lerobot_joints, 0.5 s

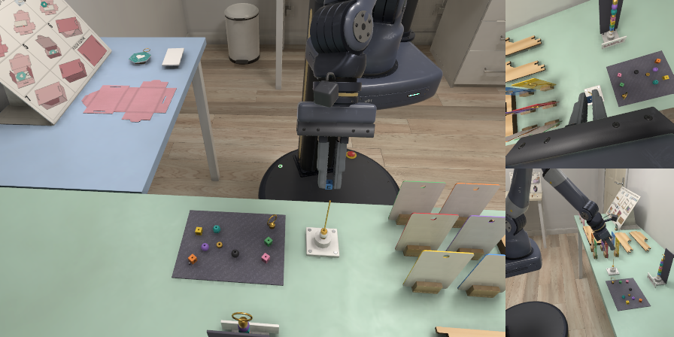R joints 35 30 103 33 19 131, 487 -253 162, 51 -15 -85, -26 -96 1, 12. Torso joints 480. Camera 819 -419 566, -69 9 -72, 18 98 -4
{"j1.pos": 35.2, "j2.pos": 30.4, "j3.pos": 102.9, "j4.pos": 32.8, "j5.pos": 18.9, "j6.pos": 131.3, "grip.pos": 11, "t1.pos": 480.0}

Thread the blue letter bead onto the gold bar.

{"j1.pos": 34.1, "j2.pos": 32.1, "j3.pos": 100.7, "j4.pos": 30.8, "j5.pos": 18.9, "j6.pos": 134.3, "grip.pos": 8, "t1.pos": 480.0}
